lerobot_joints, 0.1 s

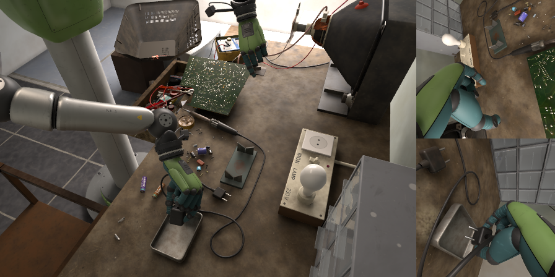R joints 68 24 -97 69 20 -72 47, 680 -236 824, 7 -66 -75, 99 14 -3, 19, tips 15 23 124, 16 68 125, 6 45 64, -10 43 56, -22 42 51. L joints 102 52 -123 98 81 -34 -12, 587 261 938, 18 28 -94, -54 83 14, 43, tips 15 -7 124, 15 -87 126, 6 -44 74, -10 -40 66, -21 -39 60. Camera 957 -447 1451, -43 53 -73, 81 59 -4
{"right_j1.pos": 67.6, "right_j2.pos": 24.1, "right_j3.pos": -97.5, "right_j4.pos": 69.0, "right_j5.pos": 19.9, "right_j6.pos": -71.6, "right_j7.pos": 47.1, "right_grip.pos": 20, "right_thumb_x.pos": 15.3, "right_thumb_y.pos": 22.6, "right_thumb_z.pos": 124.4, "right_index_x.pos": 15.7, "right_index_y.pos": 68.3, "right_index_z.pos": 125.1, "right_middle_x.pos": 6.2, "right_middle_y.pos": 45.4, "right_middle_z.pos": 64.0, "right_ring_x.pos": -10.0, "right_ring_y.pos": 42.8, "right_ring_z.pos": 56.2, "right_little_x.pos": -21.8, "right_little_y.pos": 41.7, "right_little_z.pos": 50.7, "left_j1.pos": 101.7, "left_j2.pos": 52.4, "left_j3.pos": -123.0, "left_j4.pos": 98.5, "left_j5.pos": 81.4, "left_j6.pos": -34.0, "left_j7.pos": -12.0, "left_grip.pos": 45, "left_thumb_x.pos": 15.0, "left_thumb_y.pos": -7.1, "left_thumb_z.pos": 124.3, "left_index_x.pos": 15.0, "left_index_y.pos": -86.7, "left_index_z.pos": 125.6, "left_middle_x.pos": 6.5, "left_middle_y.pos": -43.7, "left_middle_z.pos": 74.3, "left_ring_x.pos": -10.0, "left_ring_y.pos": -40.3, "left_ring_z.pos": 65.7, "left_little_x.pos": -21.1, "left_little_y.pos": -39.1, "left_little_z.pos": 59.6}

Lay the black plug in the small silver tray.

{"right_j1.pos": 67.4, "right_j2.pos": 23.7, "right_j3.pos": -97.4, "right_j4.pos": 68.5, "right_j5.pos": 20.0, "right_j6.pos": -71.8, "right_j7.pos": 47.3, "right_grip.pos": 4, "right_thumb_x.pos": 18.7, "right_thumb_y.pos": 57.8, "right_thumb_z.pos": 111.2, "right_index_x.pos": 20.5, "right_index_y.pos": 35.3, "right_index_z.pos": 111.3, "right_middle_x.pos": 6.2, "right_middle_y.pos": 45.0, "right_middle_z.pos": 63.8, "right_ring_x.pos": -10.2, "right_ring_y.pos": 42.4, "right_ring_z.pos": 55.8, "right_little_x.pos": -21.4, "right_little_y.pos": 41.7, "right_little_z.pos": 50.6, "left_j1.pos": 101.7, "left_j2.pos": 52.4, "left_j3.pos": -123.0, "left_j4.pos": 98.5, "left_j5.pos": 81.4, "left_j6.pos": -34.0, "left_j7.pos": -12.0, "left_grip.pos": 45, "left_thumb_x.pos": 15.0, "left_thumb_y.pos": -6.9, "left_thumb_z.pos": 124.3, "left_index_x.pos": 15.0, "left_index_y.pos": -86.5, "left_index_z.pos": 125.2, "left_middle_x.pos": 6.5, "left_middle_y.pos": -43.8, "left_middle_z.pos": 73.7, "left_ring_x.pos": -10.0, "left_ring_y.pos": -40.5, "left_ring_z.pos": 65.7, "left_little_x.pos": -21.6, "left_little_y.pos": -39.1, "left_little_z.pos": 59.7}
